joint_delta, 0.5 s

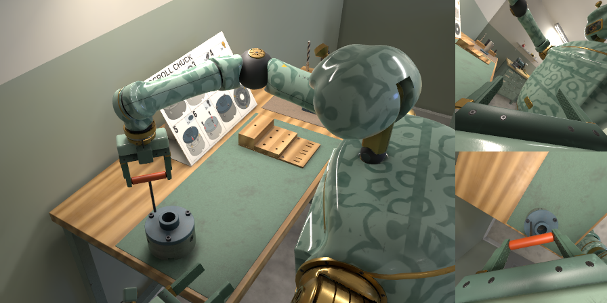R joints 105 16 -96 74 134 -109 -36, 548 -77 205, 0 0 -100, -79 -62 0, 83. L joints 24 47 -41 106 -57 91 -94, 300 109 175, -41 -89 21, -75 46 47, 110. Torso joints 344. Base. Camera 51 568 897, 32 -72 -62, -92 -39 -2

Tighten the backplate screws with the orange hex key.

R494489503475497497484490 B500500500
